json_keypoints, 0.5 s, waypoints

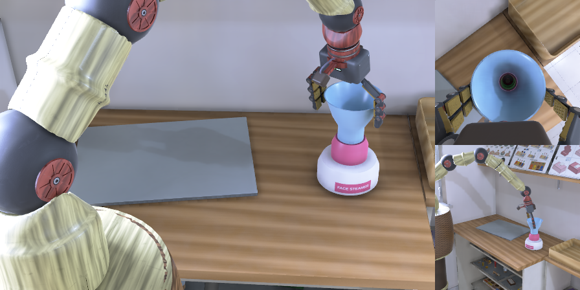R 720 -383 186, 21 -11 -97, -49 -87 -1, 132. Base. Camera -569 -384 1013, 80 18 -58, 19 -98 -5
{"arm": {"points": [695.5, -370.1, 302.2, 757.3, -316.7, 186.0, 683.1, -449.4, 185.0]}, "base": [0.0, 0.0, 0.000]}

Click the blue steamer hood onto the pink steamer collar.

{"arm": {"points": [637.7, -338.1, 371.9, 698.8, -284.3, 255.5, 624.6, -417.0, 254.5]}, "base": [-0.1, 0.0, 0.000]}
